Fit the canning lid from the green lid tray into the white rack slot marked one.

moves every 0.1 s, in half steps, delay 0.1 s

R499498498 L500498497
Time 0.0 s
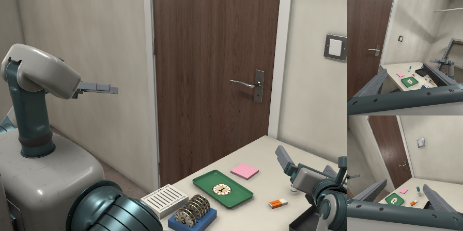C525 R582639472501514599591541493128e551703379 L445630583599507492495457410128e334683544

L511502491501500502500
L530508483502500506500
R500498497 L559518471504500512500
L587528458507500518500
L609538448510502522500
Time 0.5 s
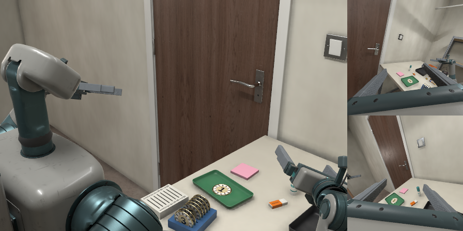C525 R582639473501514599591541493128e552703379 L450632581599511492497458409128e334681545

L621544443510502525494e540452555
L627548441511502527500e560458562
L627552441511500527494e584470563
L626554439513500528500e604482562
L626556439513500528492
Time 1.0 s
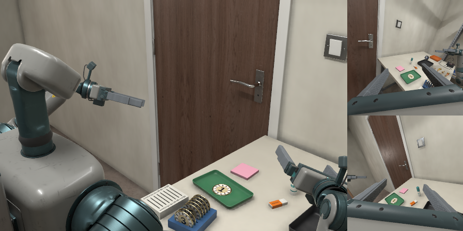C525 R582639472501514599591541493128e552703379 L473641570596528492502464407116e342673555

L626558439512500531500
L627562441514502533493
L626564442515502534500
L623568442515502534491
L618572443515500534500
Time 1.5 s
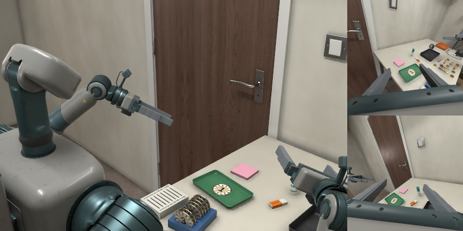C525 R582639472501514599591541493128e552703378 L498653560588548494508473404092e368672565

L615576445516500536493
L612582448516500539500
L608586449517502540500
L602592451517502543500
L596598453517502543500
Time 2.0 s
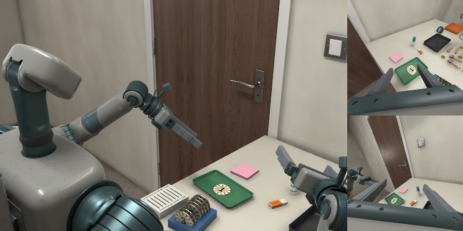C525 R583639472501514599591541493128e552703378 L520669550573568499513485402085e399671567

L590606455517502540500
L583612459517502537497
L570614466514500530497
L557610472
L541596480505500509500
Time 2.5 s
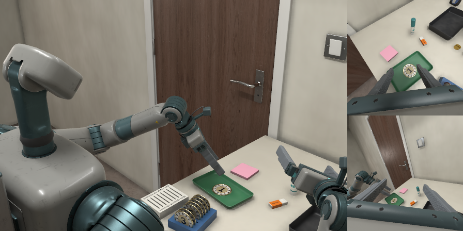C525 R583639472501514599591541493128e552703378 L537690542554584506514498401082e426669561

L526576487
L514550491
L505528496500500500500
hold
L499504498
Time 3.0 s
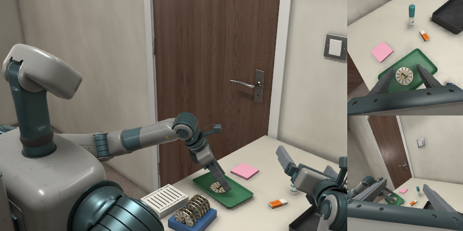C525 R583639472501514599591541493128e552703378 L542702540551585507513500401082e430675557

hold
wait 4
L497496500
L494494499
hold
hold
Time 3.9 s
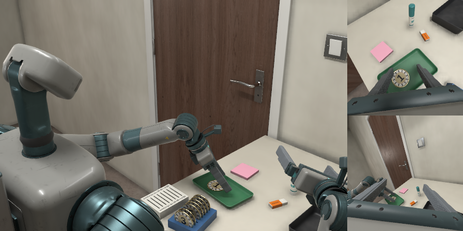C525 R583639472501514599591541493128e552703378 L542703540551585507513500401082e430675556

hold
L496498501
L489498509
L483500517
L475504526
L471508531
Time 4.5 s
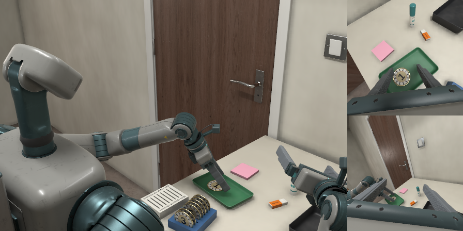C525 R583639472501514599591541493128e552703378 L540703541551585507514500401082e429675557

L476516524
L484522515
L491522508
L494518502
L496512501
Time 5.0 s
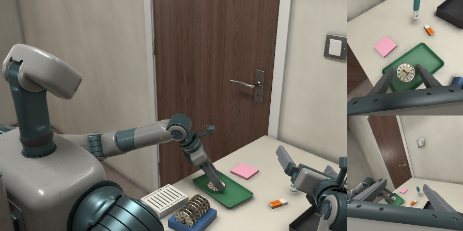C525 R583639472501514599591541493128e552703378 L537706545551585507513500401082e424676558

L497506500
hold
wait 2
L497502500
L497504500500500500480
hold
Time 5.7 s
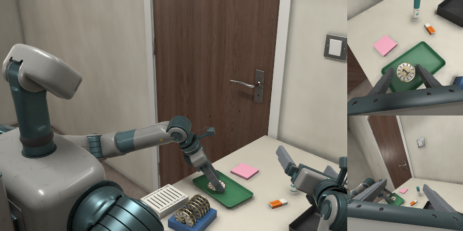C525 R583639472501514599591541493128e552703378 L537707545551585507514500401082e424677558

hold
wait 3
L496482498
L495456497498500501500
L484418490496496508500
L471388483494492515500
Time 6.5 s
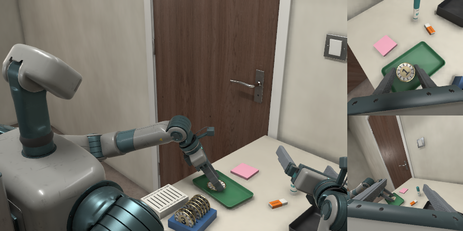C525 R583639472501514599591541493128e552703378 L537706545551586507514500401067e424676558

L453382474487488526500
L438390465485486535500e554408516
L426406459480482542500e546388522
L418422456478482546500e536378525
L410436452478480549500e521376526
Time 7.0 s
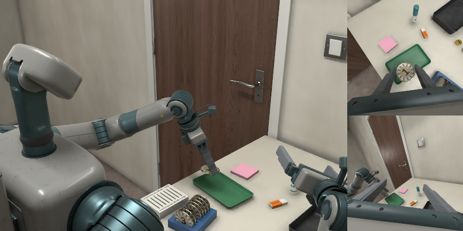C525 R583639472501514599591541493128e552703378 L529686540537593504521495402067e432662562

L403448450478480549500e507384525
L398462446478480549500e499396521
L395474443478478549500e494406518
L395486443477478547500e485416517
L395496443477478547500e481424515
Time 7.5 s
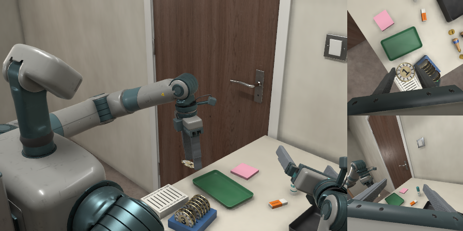C525 R583639472501514599591541493128e552703378 L512677530508599493536491407067e433640567

L396508445477480547500e480430514
L400518447477480547500e485442510
Re503502503 L406530450478478549500e487454506
L415538453477478547500e493480503
L423548459478478546500e500510500
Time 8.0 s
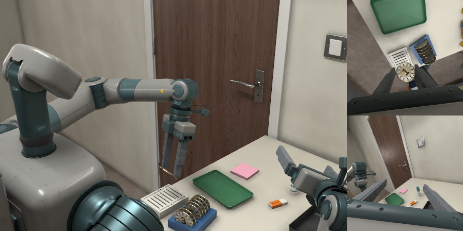C525 R583639472501514599591541493128e552703378 L493679520480595478551491414067e430627569

L434558466478478546500
L447562473480480542500
L462562482482482538500
L474552487487486531500e515546490
L485540491489490524500e514526491
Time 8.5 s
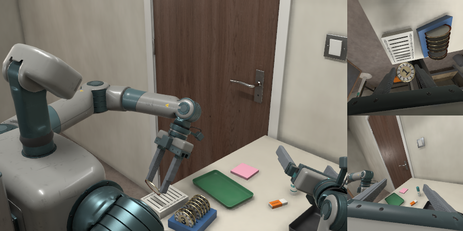C525 R583639472501514599591541493128e552703378 L481690514458582461564497423067e430633569

L492526496e515504493
Le512492496
L497506500
hold
hold
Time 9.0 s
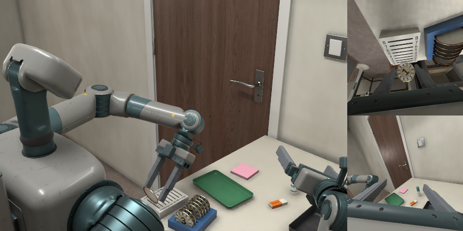C525 R583639472501514599591541493128e551703378 L480695513451575455568500426067e432635568

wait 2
L496500498
L495502497
L495504494500502500500
L496508495
L499510498
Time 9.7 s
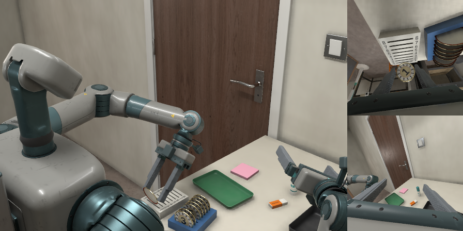C525 R583639472501514599591541493128e551703378 L480696512451575455568500426067e432635568

L501510502
L502508506502500496500
L505508506508500491500
L506510508515500483500
L506514508521500475500
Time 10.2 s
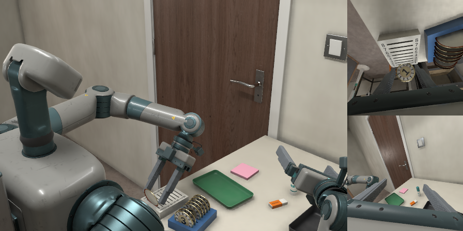C525 R583639472501514599591541493128e551703378 L480698513451576456567500426067e432635568

L505516506526500471500
L504516505526500469500
L501514502523500474500
hold
hold
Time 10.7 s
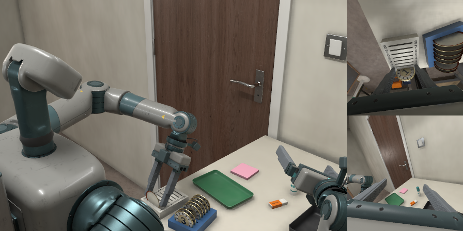C525 R583639472501514599591541493128e551703378 L482701514465588469567500426067e428631570

hold
hold
hold
hold
L497498500
